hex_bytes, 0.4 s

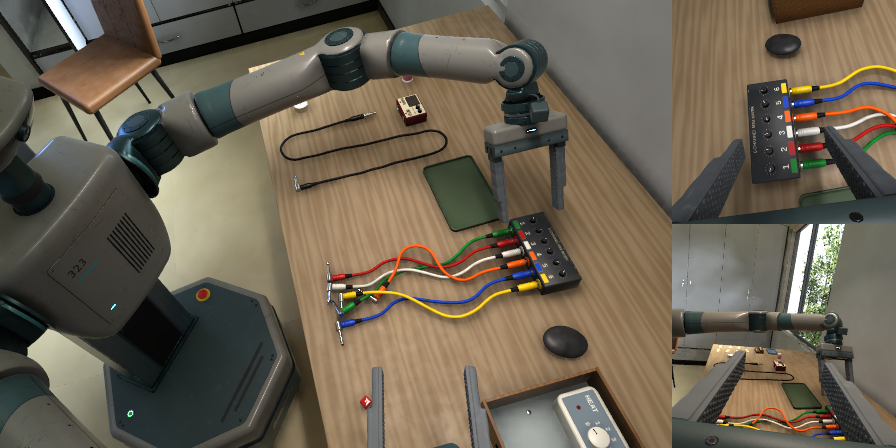R 24 529 166, 4 0 100, 100 -2 -4, 88. L 261 734 535, 10 85 -52, -98 0 -19, 92. Camera 1601, -11 80 59, 99 14 0

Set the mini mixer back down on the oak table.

8027FE8038008008005016DE9D3512800800800485
